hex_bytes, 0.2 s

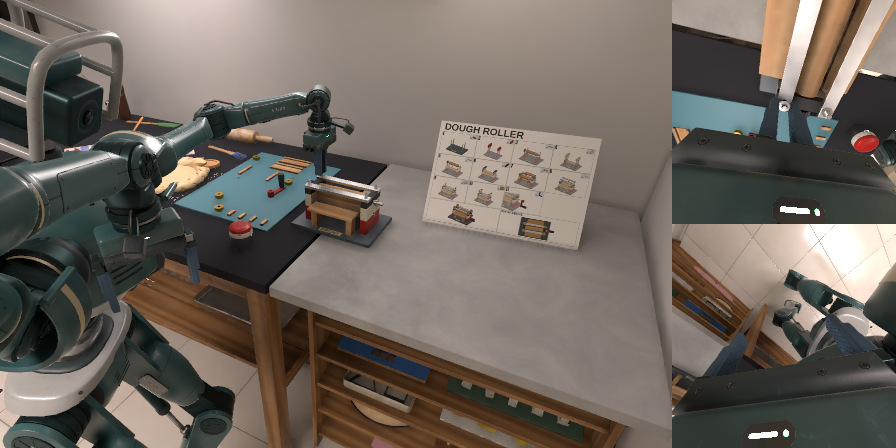R -281 440 522, 0 100 -1, -83 -1 -55, 110. L -45 529 1164, 0 100 0, -47 0 -88, 15. Base. Camera 1573, 0 52 85, 100 0 0

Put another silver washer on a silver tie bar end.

80080080080080080000080180083B800800800E54800800800
